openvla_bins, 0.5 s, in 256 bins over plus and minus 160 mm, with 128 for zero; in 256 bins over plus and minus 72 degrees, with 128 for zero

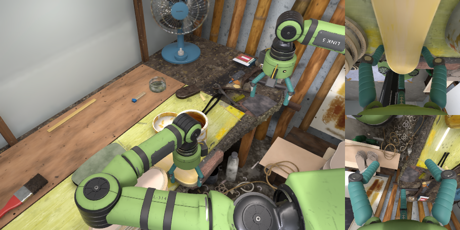R 311 -64 841, 4 72 70, -100 8 -2, 102. L 47 198 861, 5 72 70, 17 -69 70, 85. Camera 754, -5 -72 -70

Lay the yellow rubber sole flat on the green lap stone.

128 128 128 128 128 128 255 128 128 128 128 128 128 180
